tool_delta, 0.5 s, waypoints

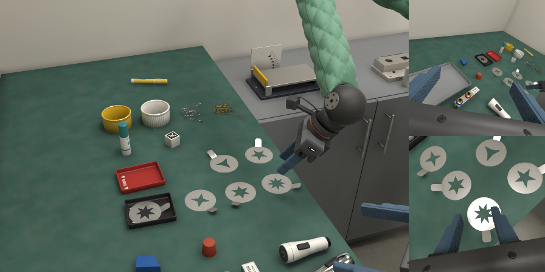R 181 704 880, -53 84 13, 24 0 97, 45. L 211 509 461, -80 30 52, 53 -8 85, 110. Camera 781, -1 58 82, 100 1 0

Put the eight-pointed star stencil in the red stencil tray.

R453504468495501507503 L500500500500500500500
